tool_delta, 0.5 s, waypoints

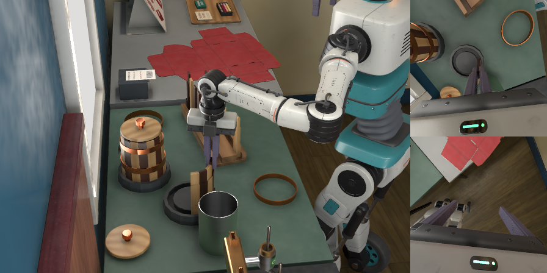R 462 809 2024, 0 100 0, 62 0 78, 128. L 21 960 1238, 0 100 0, 98 0 -17, 7. Base. Camera 1130, 0 57 82, 100 0 0

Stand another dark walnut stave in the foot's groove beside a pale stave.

L500499508500500500523
